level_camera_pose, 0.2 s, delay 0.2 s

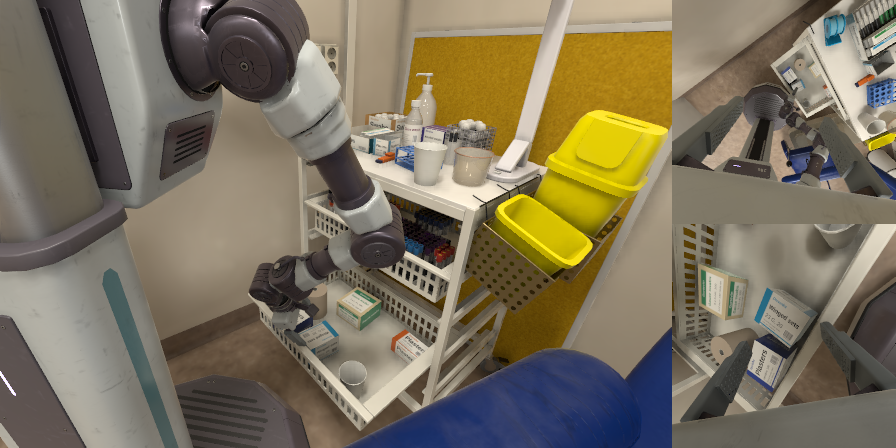R -73 672 679, 33 89 33, -15 39 -91, 93. L -177 -81 878, 0 100 0, 99 0 -15, 104. Camera 1064, 1 46 89, 100 -2 0
R482668420533589533485539409093 L456480469500600500599500485104

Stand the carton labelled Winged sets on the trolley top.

R485670423530591528512526404093
